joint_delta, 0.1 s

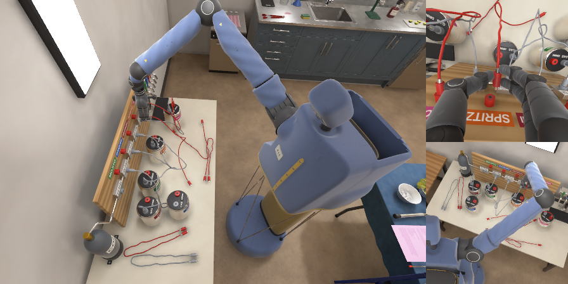R joints -37 134 8 96 -48 32 50, 724 -625 416, -2 4 -100, 24 97 4, 9, tips 0 -17 176, 15 13 178, -15 17 178. Torso joints 814. Base. Camera 657 349 1460, -21 -53 -82, -95 29 6

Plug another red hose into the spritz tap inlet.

R471515508476496499518491t500524488i500481491m500480491 B500500500
